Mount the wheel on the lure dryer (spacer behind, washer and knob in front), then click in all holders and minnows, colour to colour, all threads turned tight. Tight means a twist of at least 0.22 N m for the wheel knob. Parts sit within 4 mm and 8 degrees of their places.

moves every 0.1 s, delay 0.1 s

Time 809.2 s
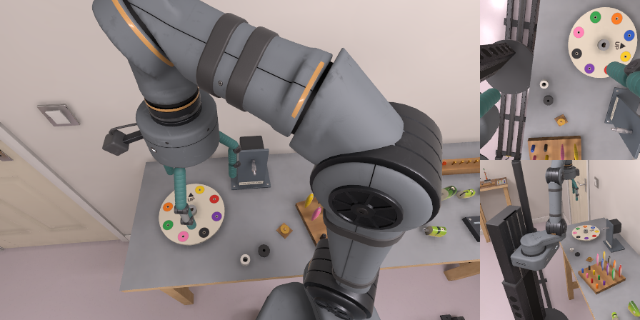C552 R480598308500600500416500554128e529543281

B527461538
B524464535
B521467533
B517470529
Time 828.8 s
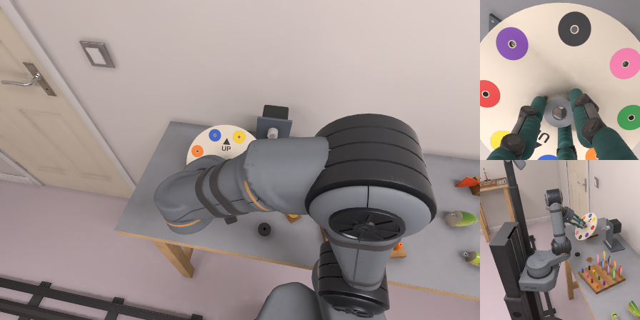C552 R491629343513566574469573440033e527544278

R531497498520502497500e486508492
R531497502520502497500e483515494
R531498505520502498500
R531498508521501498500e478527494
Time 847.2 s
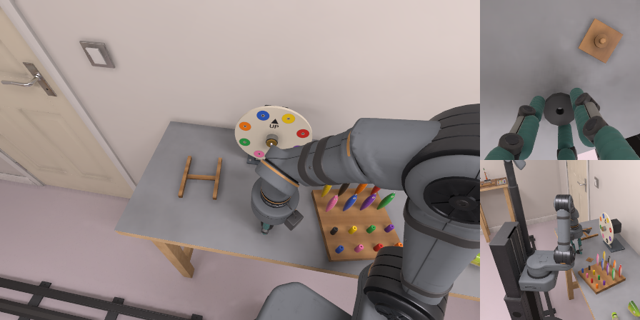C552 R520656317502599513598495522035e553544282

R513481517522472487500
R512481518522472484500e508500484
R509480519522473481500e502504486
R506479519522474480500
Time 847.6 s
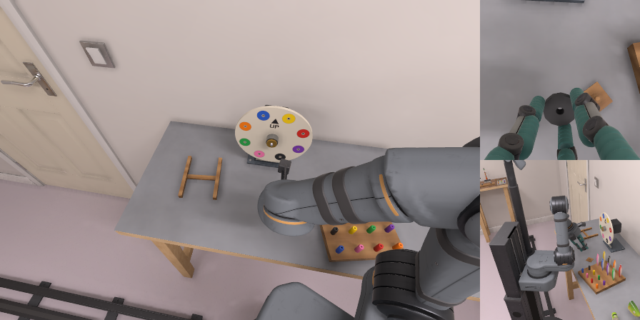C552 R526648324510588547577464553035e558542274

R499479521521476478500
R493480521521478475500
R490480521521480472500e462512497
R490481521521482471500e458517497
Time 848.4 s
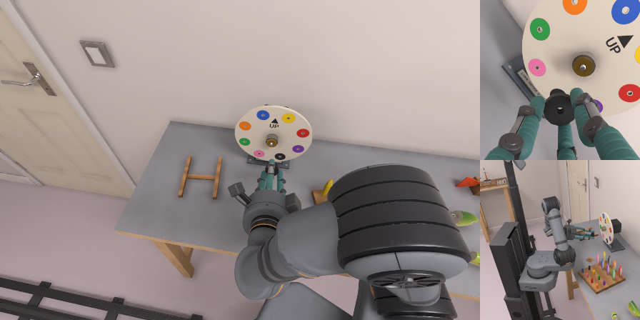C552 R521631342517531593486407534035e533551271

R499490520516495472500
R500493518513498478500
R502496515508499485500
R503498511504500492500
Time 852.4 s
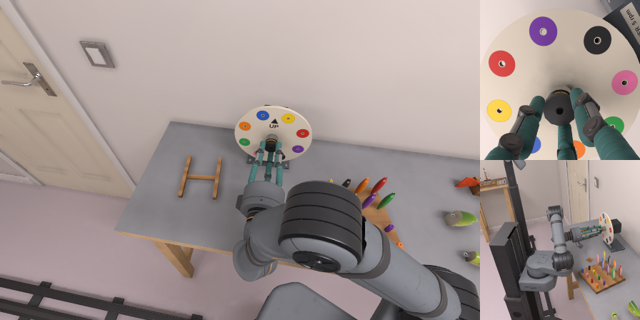C552 R522627357519501598502600499035e524570279

R500500500511501551500e497500501
R500500500511501552500
R500500500511501552500e499501500
R500500500511501552500
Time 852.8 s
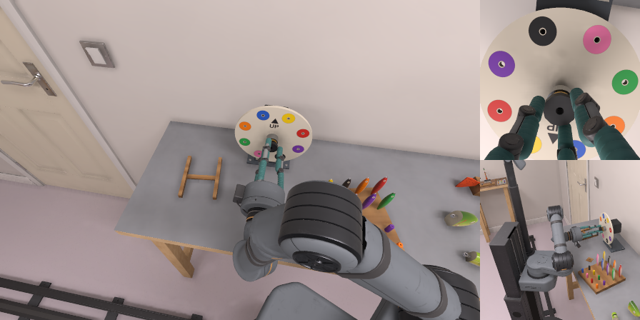C552 R522627357519500598431571513035e524570278

R500500500511501552500e499501500
R500500500511500552500
R500500500511500550500
R500500500510501545500
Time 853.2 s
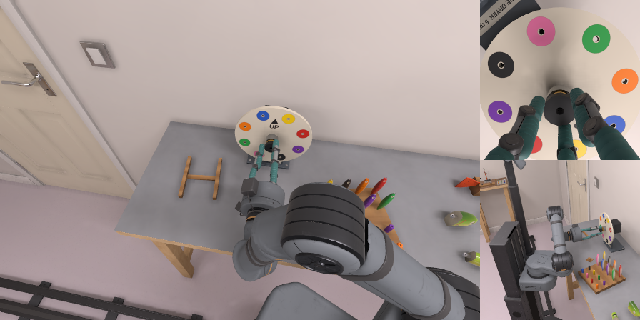C552 R522627357519501598402499519035e525570278

R500500500509501537500
R500500498506501521500
R500500497
R500500497501500501500
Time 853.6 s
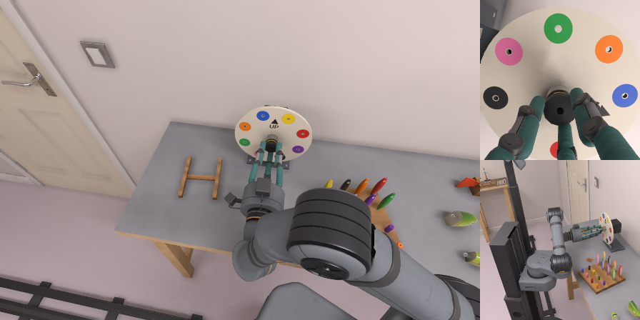C552 R522627357520500598412456518035e527572277

hold
hold
hold
R500500498
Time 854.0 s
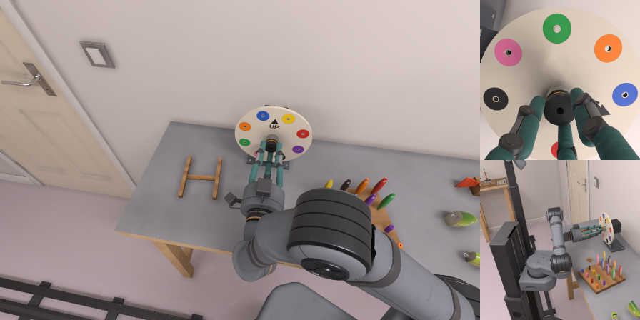C552 R522627357519500598412455517035e527572276

R500500499500500500510
hold
R500500500
hold
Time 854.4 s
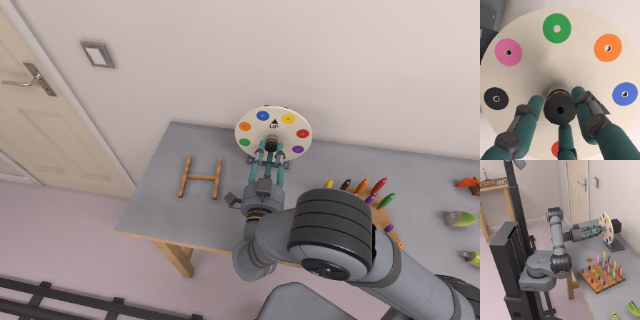C552 R522627357519501598413455518043e527572277

R500500501499500497500
R500500500497500484500
R500500499494500470500
R500500500492500458500
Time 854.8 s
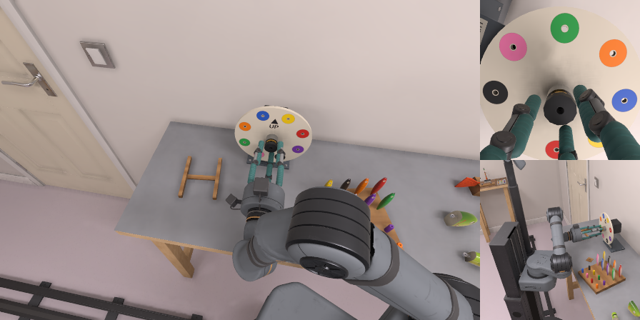C552 R522627357519501598406470519045e527571277

R500500500491500451500
R500500500490500449500
R500500500490500448500
R500500500490500448500
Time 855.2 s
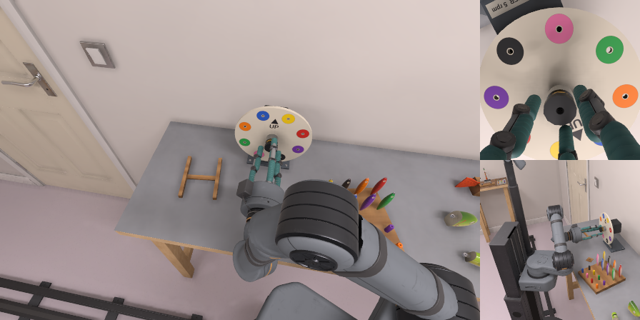C552 R522627357519501598411543517045e524570279

R500500500490500448500
R500500500490500448500
R500500500490500449500
R500500501490500449500
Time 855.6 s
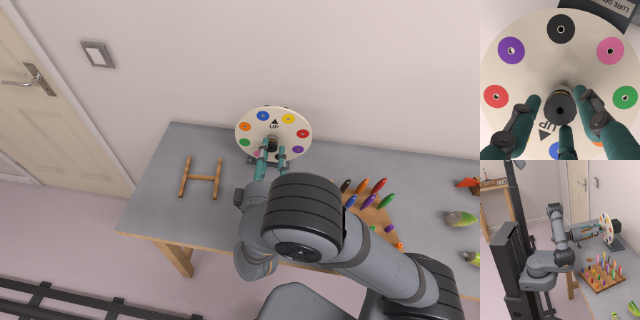C552 R522627357519501598469595506045e519569281

R500500500491500448500e490500503
R500500500491500448500e496502501
R500500500490500448500e498500501
R501500500490500448500e500500500
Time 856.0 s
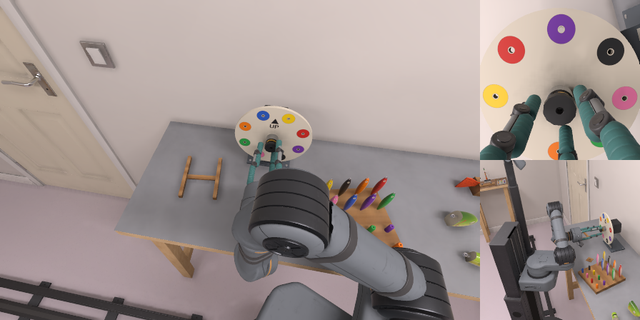C552 R522627357519500598545589491045e515568282

R500500500490500448500e503499499
R500500500491500449500e503502499
R500500500491500449500
R500500500490500448500e496500501
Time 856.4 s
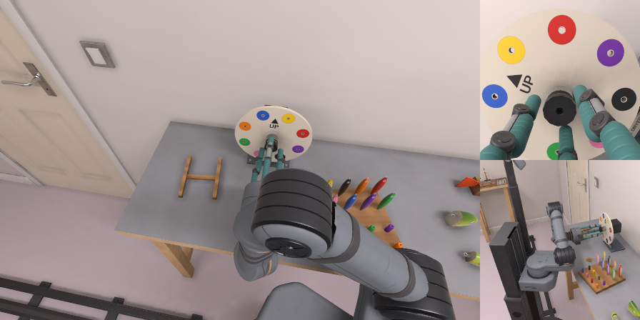C552 R522627357519500598594530482045e516568282

R499500500490500448500e502500499
R500499500490500448500e501500500
R501499500490500448500e501499500
R499500500490500448500e502500499
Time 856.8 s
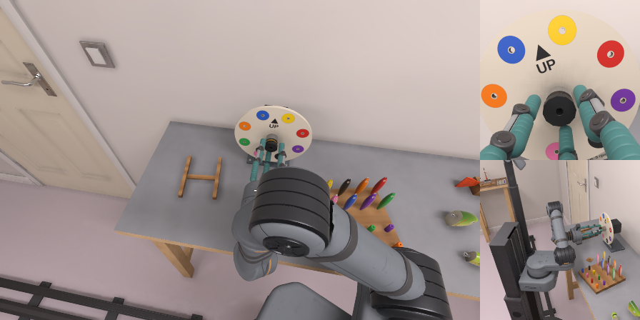C552 R522626357519501598586452483045e515568282

R499501500490499448500e497501501
R501500500490499448500e498500501
R500500500490500448500e502501499
R501500500491500449500e501502500
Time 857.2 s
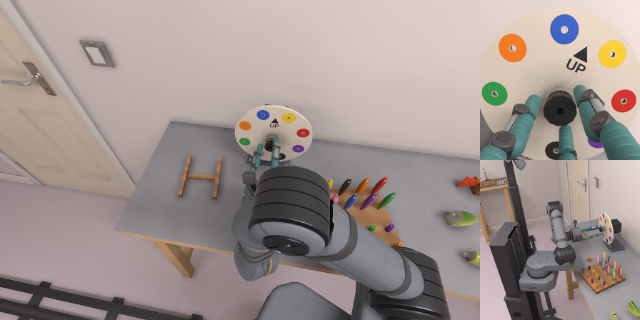C552 R522626357519501598526404496045e515567282

R500500500491499450500e497501501
R499500500492500456500
R499500500493500465460
R500500500496500479460
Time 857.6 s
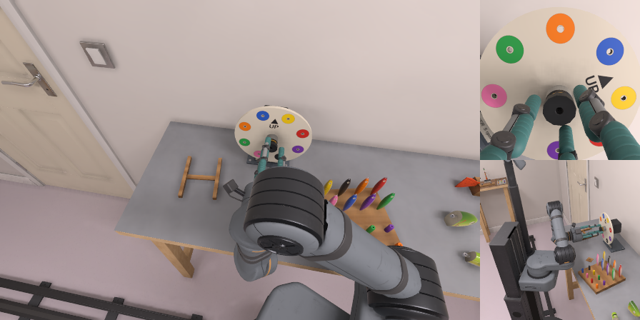C552 R522627357519500598458410508045e514568282

R501500500498500491460
R501500500499500498462
R500500500500500500500
hold
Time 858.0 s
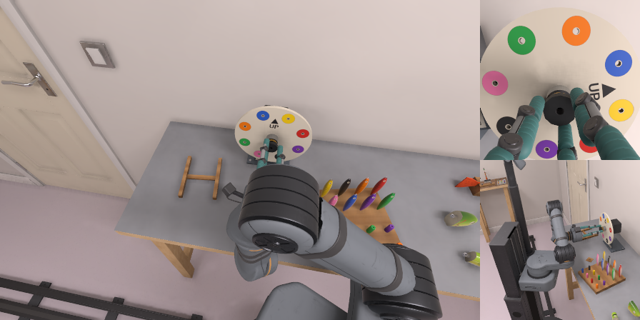C552 R522627357519501598446417511036e512567283

hold
hold
hold
R500500500503500515500
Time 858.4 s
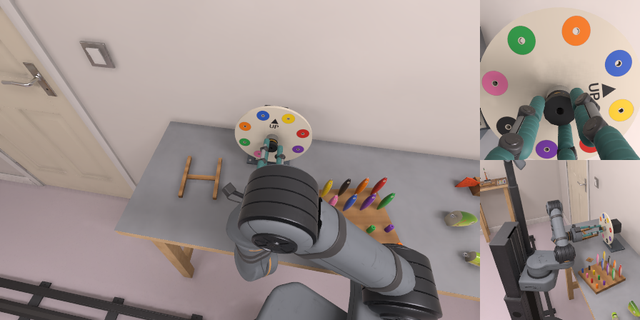C552 R522627357519500598446417511035e512568283

R500500500506500532500
R500500500508500543500e514502496
R500500500510501548500
R500500500510501551500
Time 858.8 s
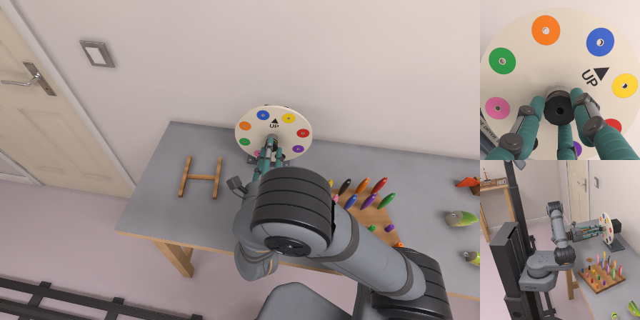C552 R522626357519501598493400502035e516567282

R500500500510501552500
R500500500510501552500e513504495
R500500500510501552500
R500500500510501552500
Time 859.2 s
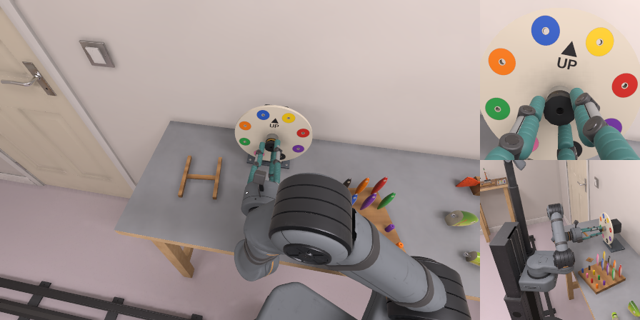C552 R522626357518501598565425488035e521568280

R500500500510501551500
R500500500510501551500e503504498
R500500500510501552500e497501501
R500500500510501552500
